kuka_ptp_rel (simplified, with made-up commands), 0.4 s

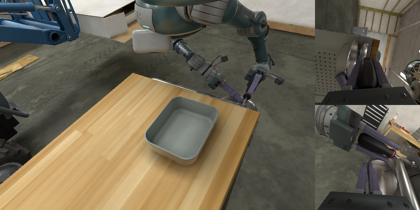R joints -21 -9 -80 81 20 -37 105, -101 269 843, -28 82 -50, 80 49 35, 5. L joints -66 -3 15 47 15 105 -58, -82 312 898, 92 40 1, -11 23 97, 32. Torso joints 592. Camera 419 609 1395, -30 -66 -69, -84 53 -14

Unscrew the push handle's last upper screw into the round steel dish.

R: PTP_REL {A1 0.10, A2 -0.01, A3 0.00, A4 -0.16, A5 0.14, A6 0.12, A7 -0.07}
R: GRIP(0.5)
L: PTP_REL {A1 -0.22, A2 1.77, A3 -5.32, A4 0.29, A5 4.30, A6 0.37, A7 45.10}
L: GRIP(0.0)
